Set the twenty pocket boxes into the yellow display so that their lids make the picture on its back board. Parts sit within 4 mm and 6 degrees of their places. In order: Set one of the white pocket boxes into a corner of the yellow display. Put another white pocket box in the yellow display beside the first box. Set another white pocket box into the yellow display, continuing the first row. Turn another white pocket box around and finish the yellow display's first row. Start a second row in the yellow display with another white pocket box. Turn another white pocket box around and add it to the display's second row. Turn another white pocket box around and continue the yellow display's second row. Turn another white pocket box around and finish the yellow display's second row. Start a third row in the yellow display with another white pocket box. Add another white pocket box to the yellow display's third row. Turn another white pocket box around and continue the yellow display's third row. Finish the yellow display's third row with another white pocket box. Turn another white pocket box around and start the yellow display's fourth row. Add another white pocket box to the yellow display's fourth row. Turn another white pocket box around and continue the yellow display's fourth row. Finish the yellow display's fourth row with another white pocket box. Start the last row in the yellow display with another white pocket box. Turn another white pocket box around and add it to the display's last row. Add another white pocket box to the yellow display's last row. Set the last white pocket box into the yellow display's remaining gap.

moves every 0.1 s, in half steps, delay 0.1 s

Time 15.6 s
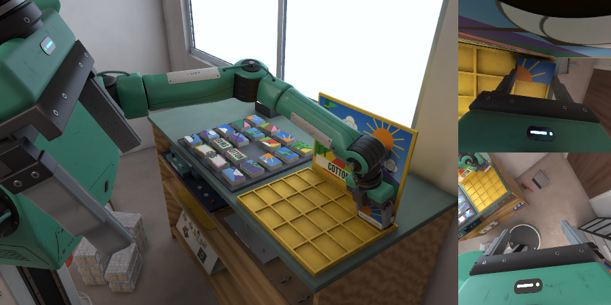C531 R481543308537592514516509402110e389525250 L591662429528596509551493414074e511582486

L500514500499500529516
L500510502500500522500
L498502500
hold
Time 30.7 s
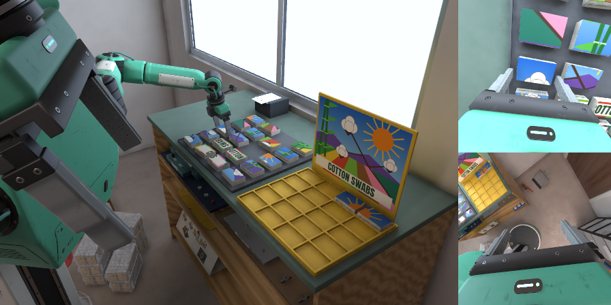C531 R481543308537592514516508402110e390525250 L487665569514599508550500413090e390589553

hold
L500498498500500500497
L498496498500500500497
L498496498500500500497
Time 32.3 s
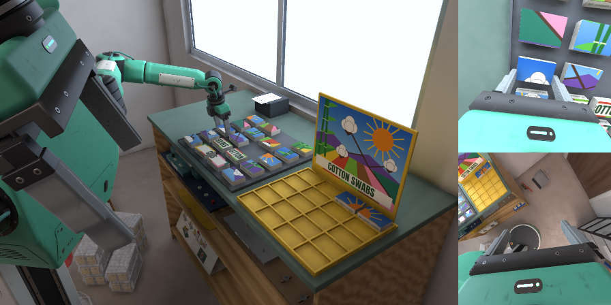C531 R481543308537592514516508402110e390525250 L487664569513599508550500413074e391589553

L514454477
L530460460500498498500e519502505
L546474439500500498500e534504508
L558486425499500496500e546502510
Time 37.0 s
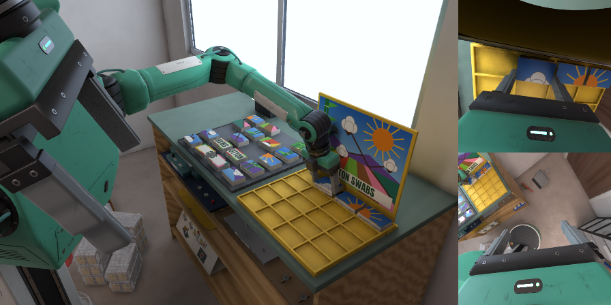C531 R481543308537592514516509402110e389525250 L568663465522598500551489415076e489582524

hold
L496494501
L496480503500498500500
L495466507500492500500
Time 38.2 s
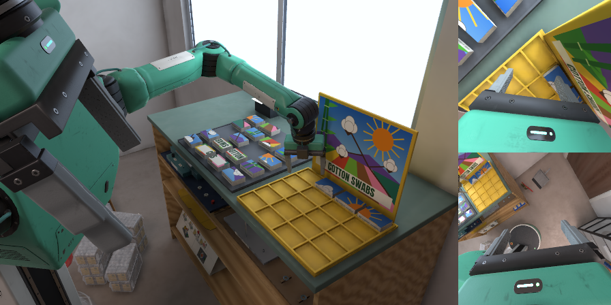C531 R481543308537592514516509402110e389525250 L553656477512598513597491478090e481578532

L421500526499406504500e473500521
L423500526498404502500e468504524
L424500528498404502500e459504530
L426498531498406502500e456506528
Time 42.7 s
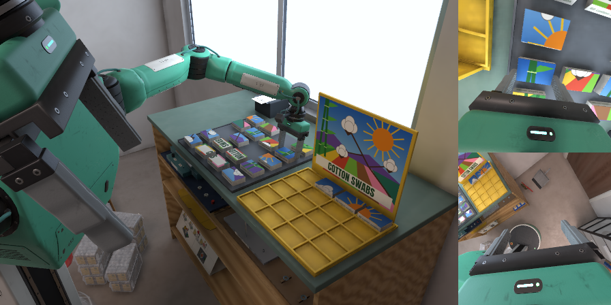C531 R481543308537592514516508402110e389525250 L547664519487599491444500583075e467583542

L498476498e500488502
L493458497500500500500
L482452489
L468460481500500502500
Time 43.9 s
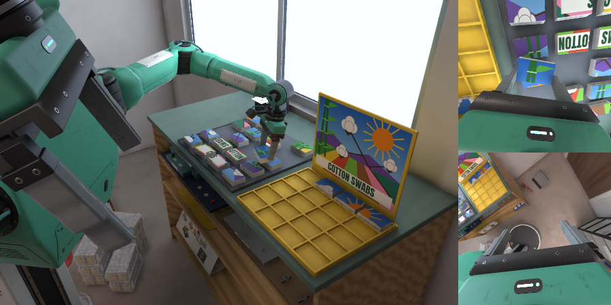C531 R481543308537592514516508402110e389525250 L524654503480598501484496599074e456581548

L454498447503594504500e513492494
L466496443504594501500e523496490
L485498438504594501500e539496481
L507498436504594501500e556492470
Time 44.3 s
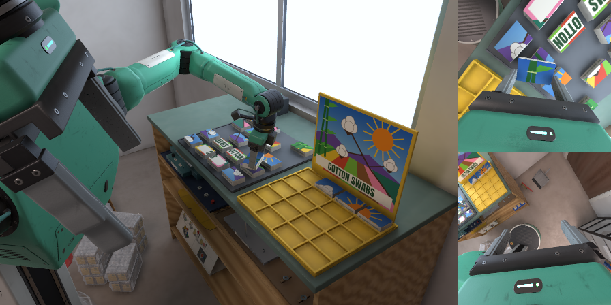C531 R481543308537592514516508402110e389525250 L516654492485598516551494586074e458580547

L533498445504592501500e561490465
L553498458504592501500
L570498471504594499500
L576498480502594498500
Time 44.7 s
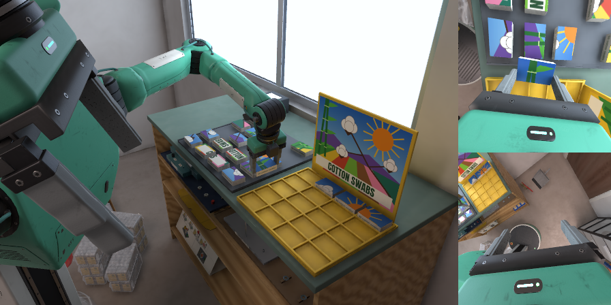C531 R481543308537592514516509402110e389525250 L524654481499597525594492534074e469578540

L578496492502594498500e522492484
L577496499504594497500
L576498505503594495500
L574502507501594496500
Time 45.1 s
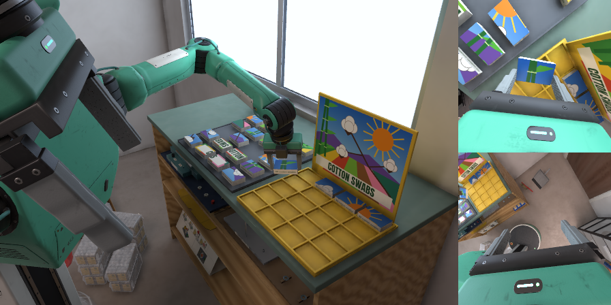C531 R481543308537592514516508402110e389525250 L541654480517596521594491466074e474577537

L567504512499584496500
L555506515499572496500
L537506514499552496500
L520504509500534498500e502498498
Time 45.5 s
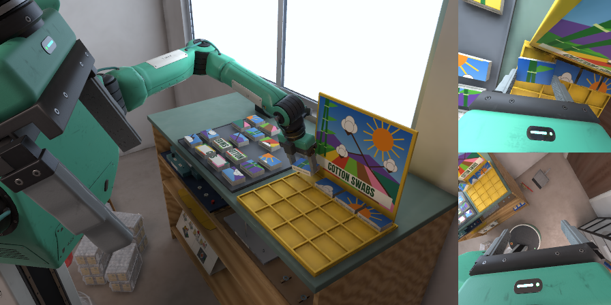C531 R481543308537592514516509402110e389525250 L555656482528596507560488421074e473578538

L509502505
L502498500502504498500
hold
L496498501500500500500
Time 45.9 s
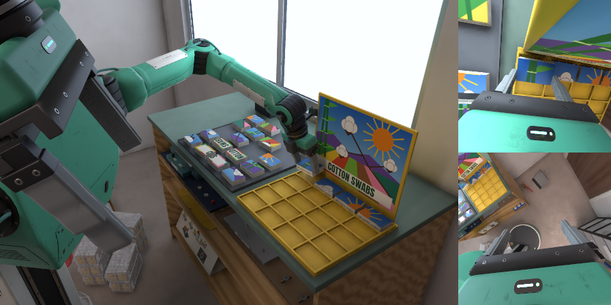C531 R481543308537592514516509402110e389525250 L557656483529595504551488415074e473578538

hold
L498498500
L500500500
L504514501502500500500
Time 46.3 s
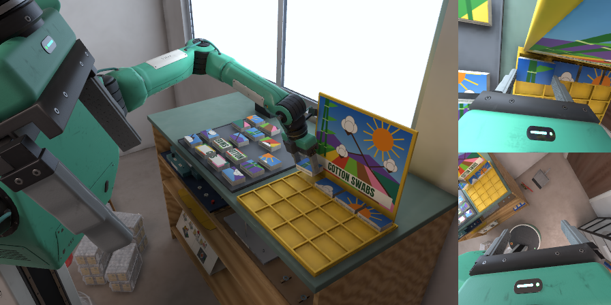C531 R481543308537592514516508402110e389525250 L557656483529596504551488415074e473578538

L507526503502500502500
L505524503
L502514502
L494508501
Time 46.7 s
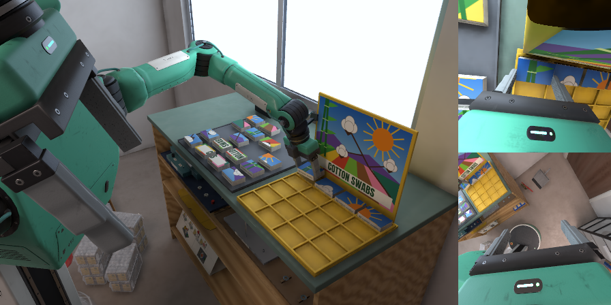C531 R481543308537592514516509402110e389525250 L558661484528596505552489415074e474579537

L490506502500500502500
L494508503494502511500
L500508502487504521516
L500506500491502518500
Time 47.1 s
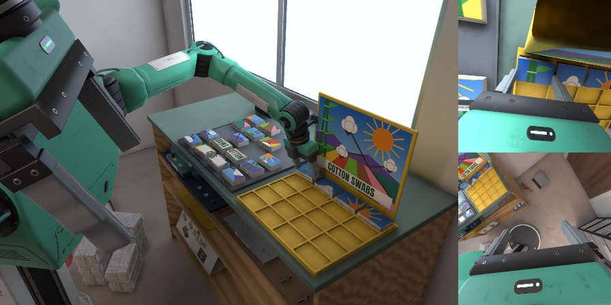C531 R481543308537592514516509402110e389525250 L557663484523597502551490415074e475580537

hold
L498498500
L496494501
L496482503
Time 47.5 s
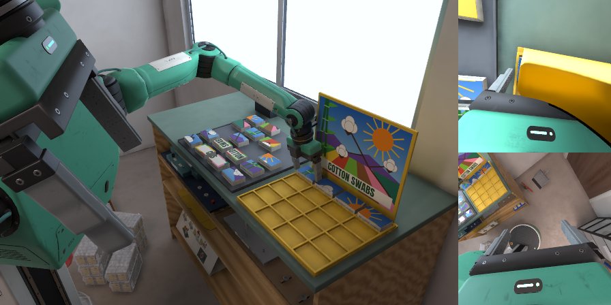C531 R481543308537592514516509402110e389525250 L558664484518598500551490415090e476580536

L493468505498500500500
L480464516498500502500
L462470529501500506500
L445480544502498510500
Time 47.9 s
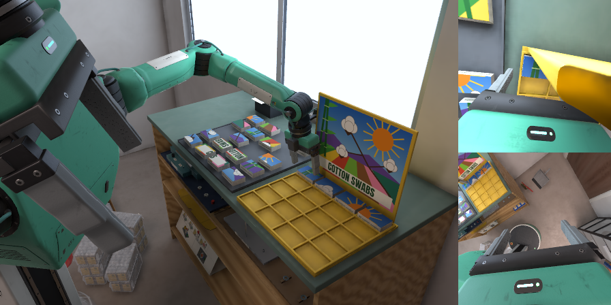C531 R481543308537592514516509402110e389525250 L555658486516599499551491415090e474579538

L433488555500498512500
L426496562500498514500
L424500562500498514500e437498532
L431504557500498512500
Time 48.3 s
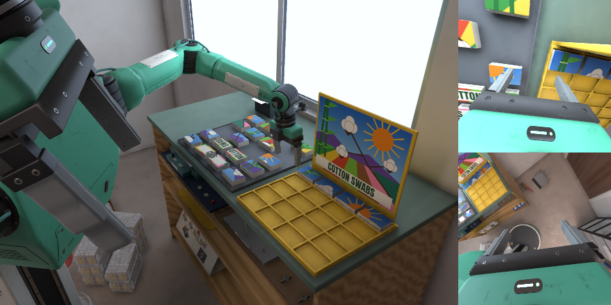C531 R481543308537592514516509402110e389525250 L541656498508600500553496415090e462579545

L441504547500498512500
L455504534
L473502521501500506500
L488500510
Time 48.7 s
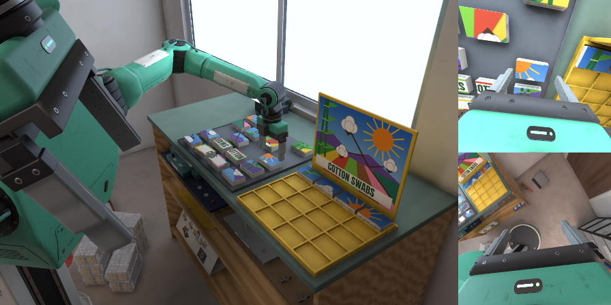C531 R481543308537592514516508402110e389525250 L530657507501600500554499416090e451580550

hold
L498498498
hold
L498500498
L498514498
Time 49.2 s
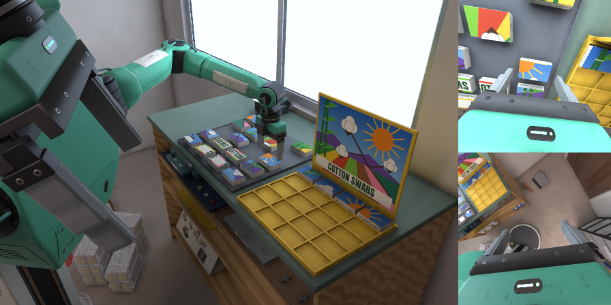C531 R481543308537592514516508402110e389525250 L529657508500600500554500416090e450580550

L497528496
L497534496
L498530498
L498518500
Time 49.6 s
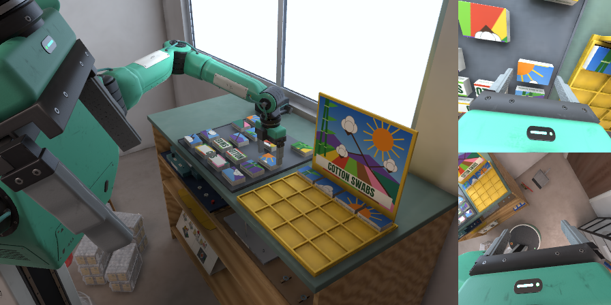C531 R481543308537592514516508402110e389525250 L529662507500600500554500416090e451581550

hold
hold
L498496498500500498497
hold
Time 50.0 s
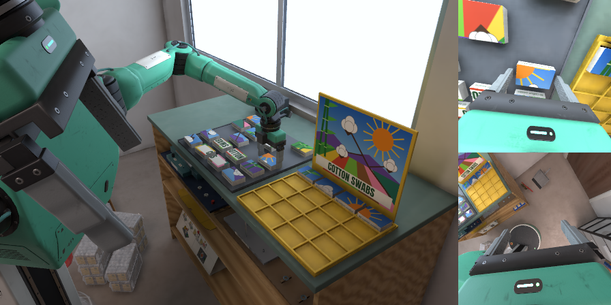C531 R481543308537592514516508402110e389525250 L529665507500600500554500416090e452581550

L498498500500500500497
L498498500
L498498498500500500497
hold
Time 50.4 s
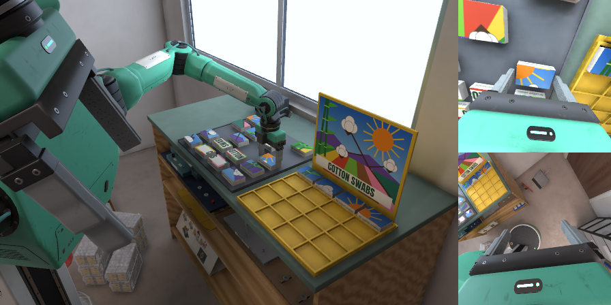C531 R481543308537592514516508402110e389525250 L529665507500600500554500416084e451581550

L498498500500500500497
L498498500
L498498500500500500497
hold
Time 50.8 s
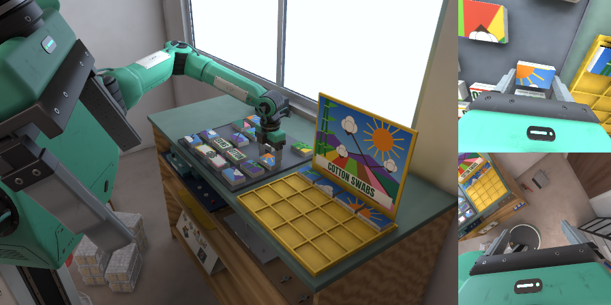C531 R481543308537592514516508402110e389525250 L529665507500600500554500416078e451581550

L498498498500500500497
hold
L498494498500500500497
L500476498
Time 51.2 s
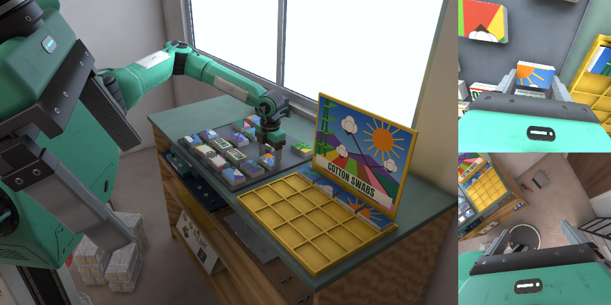C531 R481543308537592514516508402110e389525250 L529665507500600500554500416075e451581550

L503458493
L512454476502500498500
L525460455
L541472432499500496500
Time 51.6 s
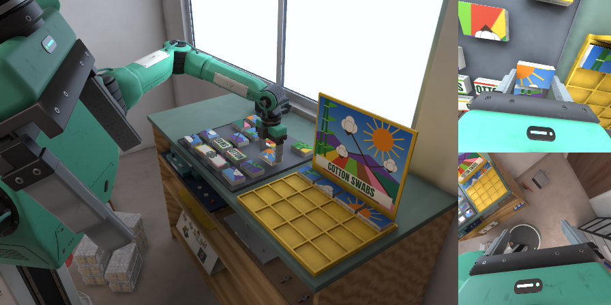C531 R481543308537592514516508402110e389525250 L530658505500600500554500416074e452580550

L550484418499500496500e577482462
L555494409499502496500
L554496405501502496500
L554498405499500494500
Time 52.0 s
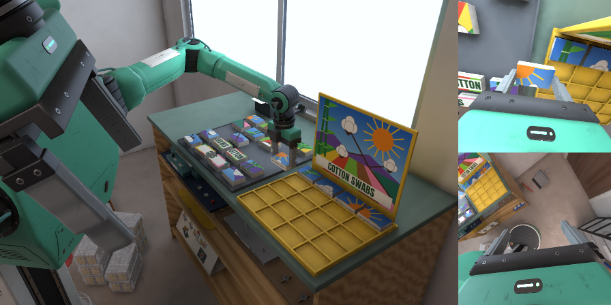C531 R481543308537592514516508402110e389525250 L540655489503600500554499416074e466577542

L554498405499500494500
L555498407499502494500
L556496405e575492430
L555498407499500496500
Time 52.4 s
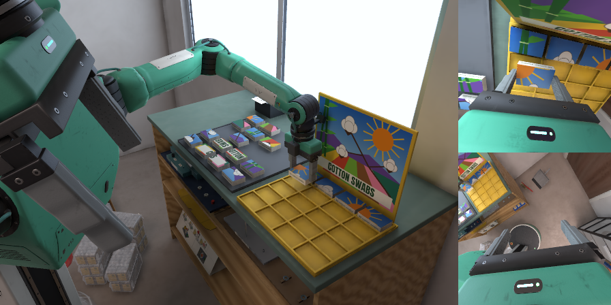C531 R481543308537592514516508402110e389525250 L552655469506600500553497415074e483577530

L557496407501500494500
L555498407501502494500
L555496407499502494500
L555498407499500494500
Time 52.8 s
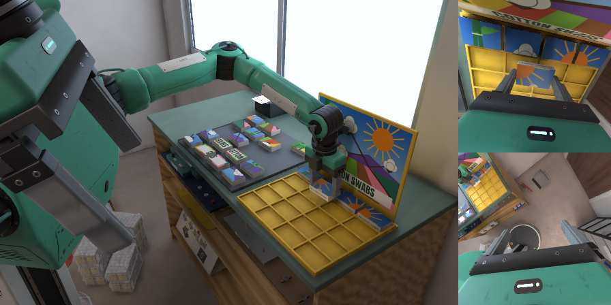C531 R481543308537592514516508402110e389525250 L565655449509600501552496415074e497576514

L553500409499500494500
L548504416e543508411
L540508430499502496500e535508421
L530506450
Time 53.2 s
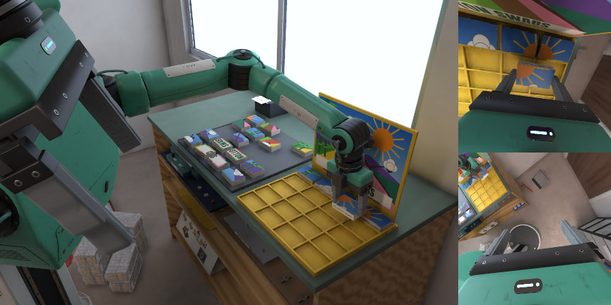C531 R481543308537592514516509402110e389525250 L576656430512599500552494415074e507578496

L517504471
L506500489500500498500
hold
L498498502500500498500
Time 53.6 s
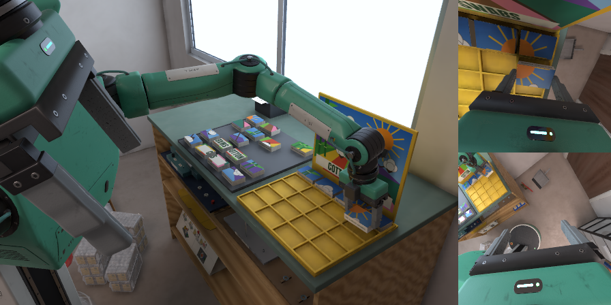C531 R481543308537592514516509402110e389525250 L581657422513599500552493415074e511579487

hold
L498500502
L500514502
L501528504
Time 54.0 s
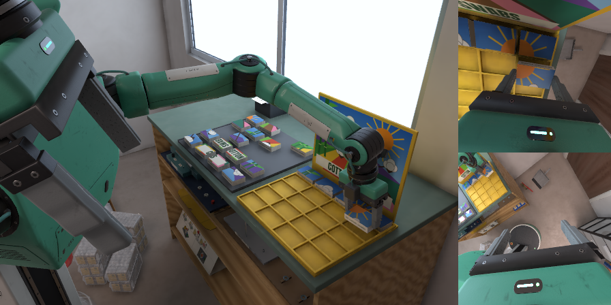C531 R481543308537592514516509402110e389525250 L581657422514599500551493415074e511579487

L500526502
L498514500
L494506501
L492508503500500502500
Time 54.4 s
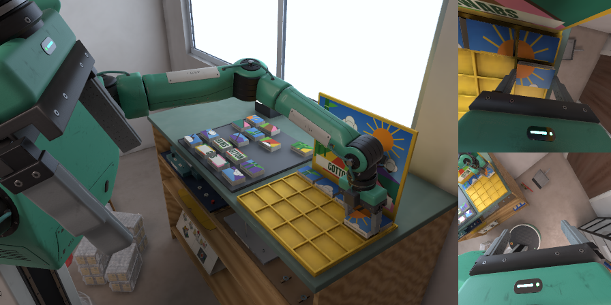C531 R481543308537592514516509402110e389525250 L581662423514599500551493415074e511581487

L496512503501500516500
L500516502499502529516
L500512500498502523500
L498502500499500508500
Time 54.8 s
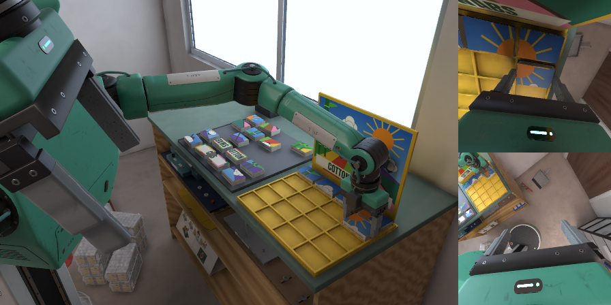C531 R481543308537592514516509402110e389525250 L581665423503600500551499414089e512585482

hold
L496492503
L496480501
L492464499500496500500
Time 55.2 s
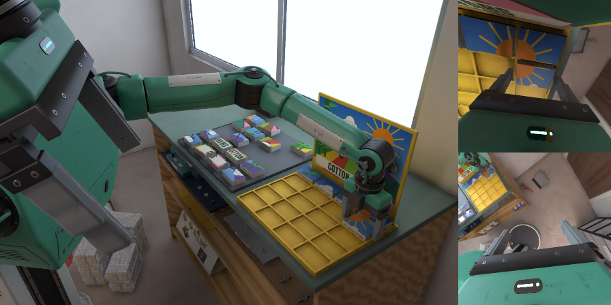C531 R481543308537592514516509402110e389525250 L581665423499600500551500414090e512585481

L472458503500486500500
L450464515500474500500
L434476542500462500500
L429486567500452500500
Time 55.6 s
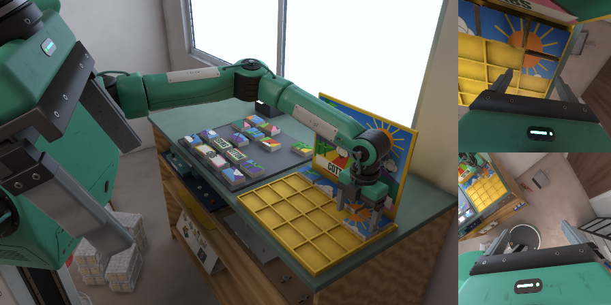C531 R481543307537592514516509402110e389525250 L575658424499600500560501420090e511580487

L430494588498446500500e456480595
L436498595498446500500
L441500600500446500500
L443500602500444500500
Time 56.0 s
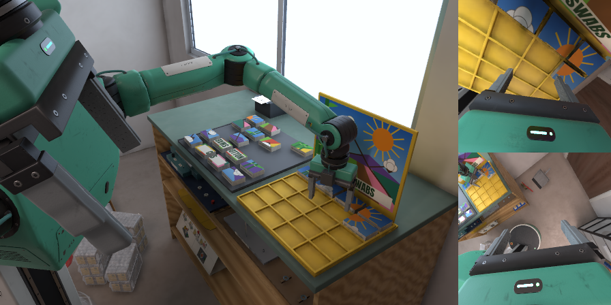C531 R481543308537592514516509402110e389526251 L561656440500600499585500447090e501576507

L447500605500444500500
L449498604500446500500
L452498606500446502500
L454498606500446502500e428498566
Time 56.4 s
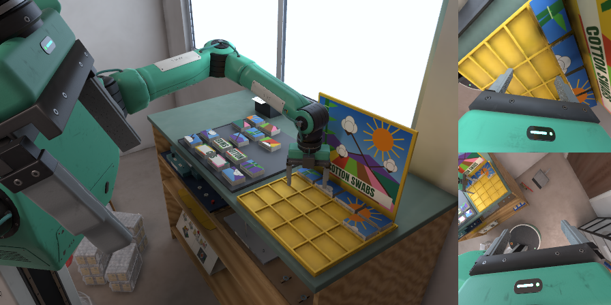C531 R481543308537592514516509402110e389526251 L550656462501600499599499485090e487576526

L456498605500446500500
L456498605500446500500
L456500607500444500500
L460498607500446500500
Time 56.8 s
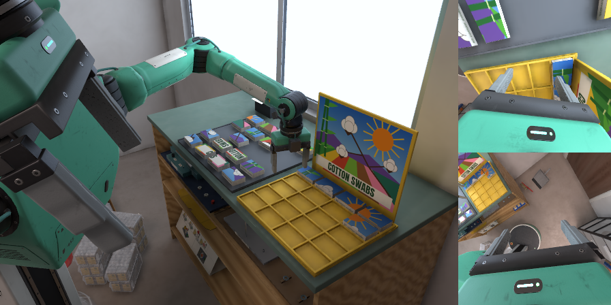C531 R481543308537592514516509402110e389525250 L541656484500600499597500525090e470577540

L462498608500446500500
L462498608500446500500
L463498610502444500500
L462498608502446502500
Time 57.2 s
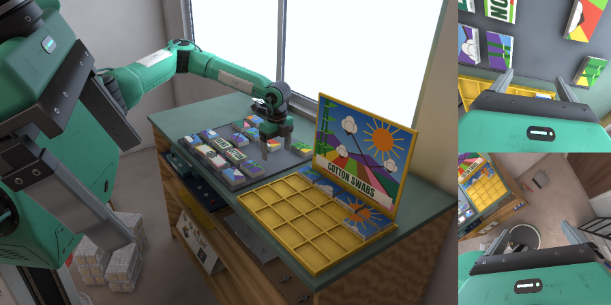C531 R481543308537592514516509402110e389525250 L533656507501600499579500561090e453580549

L464498608500446502500
L467498610500446500500
L469498609500446500500
L469498609500446500500
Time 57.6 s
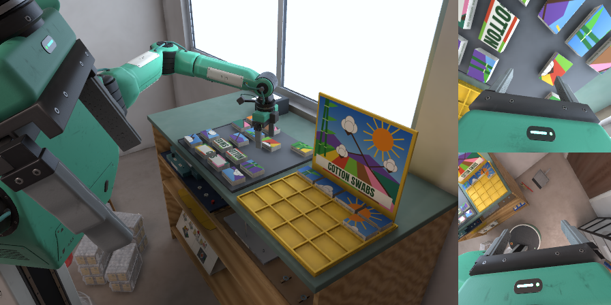C531 R481543308537592514516509402110e389525250 L526656530500600499549500587090e438582554

L471498611502444500500
L473498610502446500500
L477498610502446500500
L481498611500446500500e490506500
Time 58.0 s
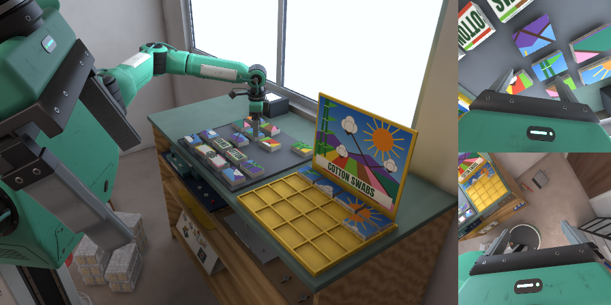C531 R481543308537592514516508402110e389525250 L520656553500600500511500599090e429583555

L485498610500446500500
L491498609502446500500
L501500597502452500500
L513502583502458500500
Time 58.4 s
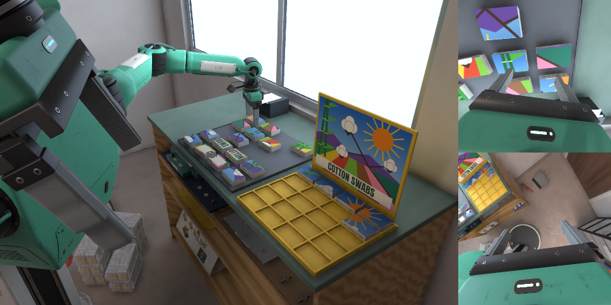C531 R481543308537592514516508402110e390525251 L518656577500600499471501596090e429584555

L518502556502470500500
L517500529502482500500e537492491
L510498510e522492496
L502496502502498500500e508496499
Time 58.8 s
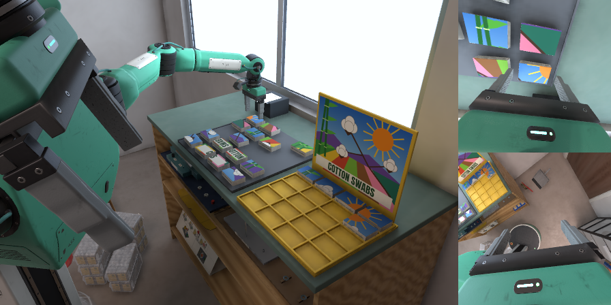C531 R481543308537592514516508402110e389525250 L521657591500600500449500586090e437583554

Le502500500
hold
L500500498
L502514500
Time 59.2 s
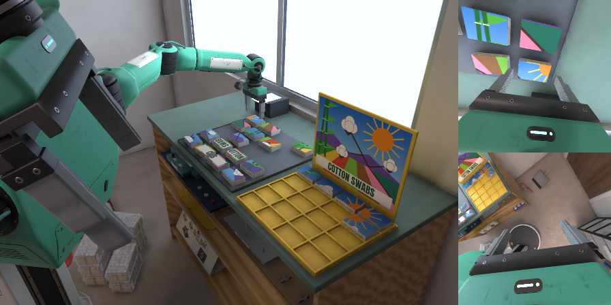C531 R481543308537592514516508402110e389525250 L521657591500600500448500586090e438582554

L502526500
L502530500
L500526498500500500497
L498516498
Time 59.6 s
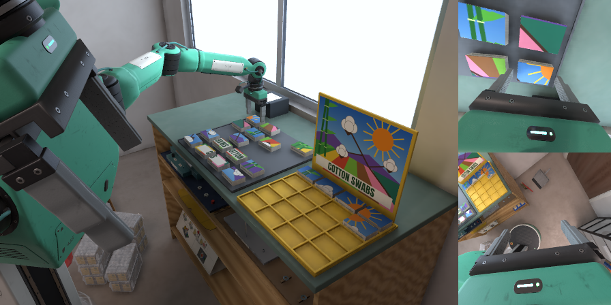C531 R481543308537592514516508402110e389525250 L522662591500600500448500586090e441583553

L498502498500500498497
L498496498
L498496498500500500497
hold
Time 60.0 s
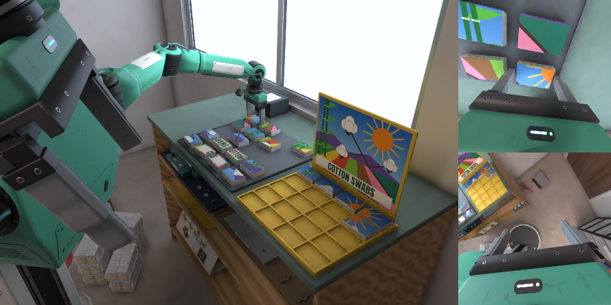C531 R481543308537592514516508402110e389525250 L522665591500600500448500586084e441583553

L500498498500500500497
hold
L498496498500500500497
hold
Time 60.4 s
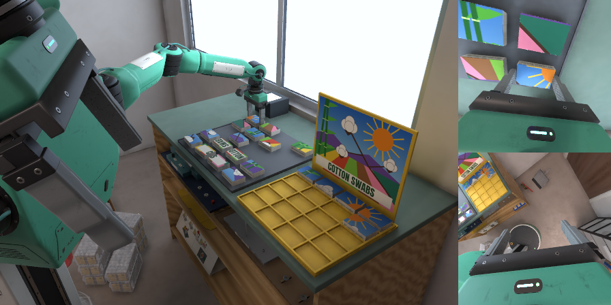C531 R481543308537592514516508402110e389525250 L522665591500600500448500586078e441583553

L498496498500500500497
hold
L498494498500500500497
L496476499
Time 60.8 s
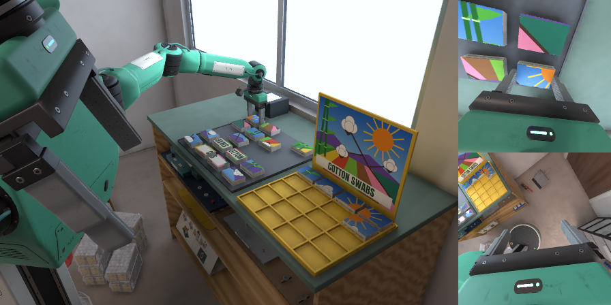C531 R481543308537592514516508402110e389525250 L522665591500600500448500586075e442583553

L493456493500504500500
L481450475502516500500
L473458452502530500500
L477472425500544502500
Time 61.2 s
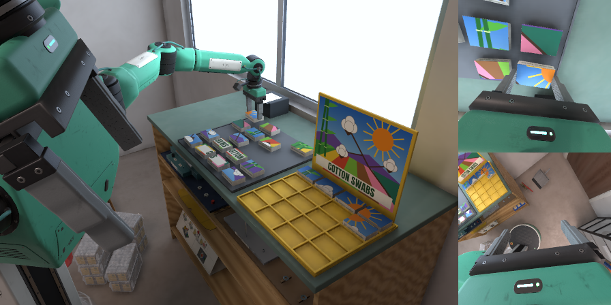C531 R481543308537592514516508402110e389525250 L520657588500600501455499589074e437583554

L489484402501554504500
L501492392501560504500
L509498389501562504500
L517498387503564504500
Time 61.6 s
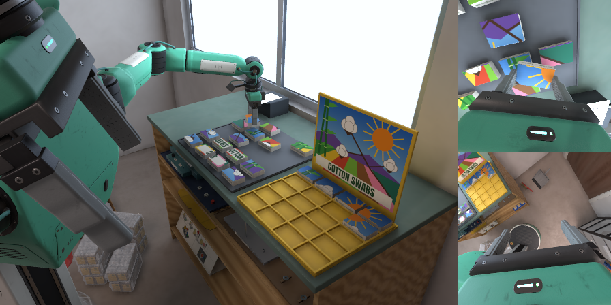C531 R481543308537592514516508402110e389525250 L518654568498600502494498600074e429582556

L522498386502564502500
L525498388502562502500
L527498390502562502500
L531496391502562502500
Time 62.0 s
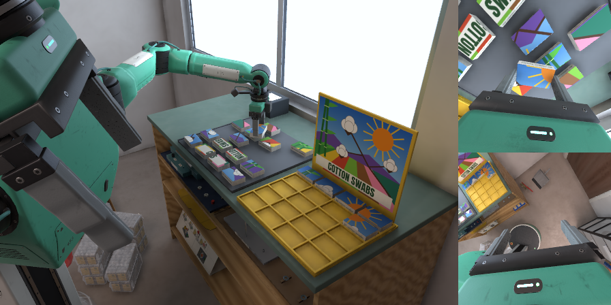C531 R481543308537592514516508402110e389525250 L523654544498600505539496592074e433582555

L533498390502562502500
Re502500500 L534498392502562502500e562494483
L536496392502562500500e568490480
L538494394502562500500
